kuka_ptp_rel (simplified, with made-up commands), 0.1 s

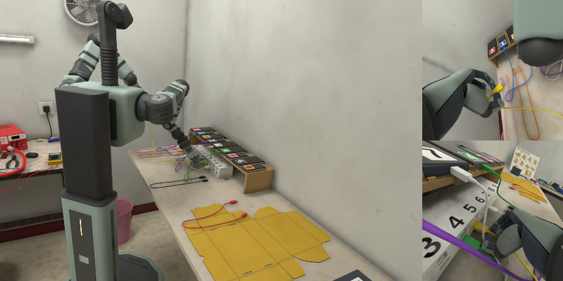R joints 103 -7 21 96 63 -22 143, 415 -273 20, 31 -34 -89, -73 -68 1, 3, tips 15 27 90, 15 50 91, 6 36 62, -8 34 55. L joints 145 5 34 125 16 12 -1, 449 18 201, -5 -12 -99, -94 34 1, 2, tips 17 -28 90, 19 -48 92, 5 -38 53, -9 -36 47. Torso joints 752. Base. Camera -886 -720 647, 90 27 -33, 31 -95 8

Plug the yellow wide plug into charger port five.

R: PTP_REL {A1 -0.03, A2 -0.03, A3 -0.02, A4 -0.08, A5 0.00, A6 -0.04, A7 -0.05}
R: GRIP(10.6)
L: PTP_REL {A1 -0.04, A2 0.01, A3 -0.03, A4 -0.06, A5 -0.02, A6 -0.03, A7 -0.05}
L: GRIP(0.0)
